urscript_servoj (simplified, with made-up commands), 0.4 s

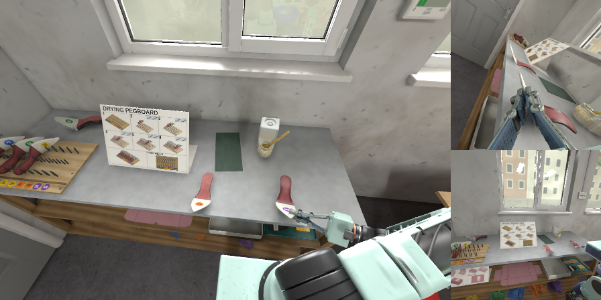R joints 67 75 5 104 42 77 -46, 303 -91 67, 32 93 -18, 64 -7 76, 3. Torso joints 409. Base. Head 6 49. Camera -2 143 763, 66 7 -75, 10 -99 0
servoj([1.1735, 1.3073, 0.0898, 1.8169, 0.7311, 1.3485, -0.8113])
rq_move(250)
set_torso([0.409])
set_base([0.000, 0.000, 0.0000])
set_head([0.1012, 0.8516])

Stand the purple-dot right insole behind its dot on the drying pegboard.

servoj([1.1859, 1.0316, 0.1084, 2.0048, 0.7347, 1.4134, -0.7491])
rq_move(255)
set_head([0.0982, 0.8502])
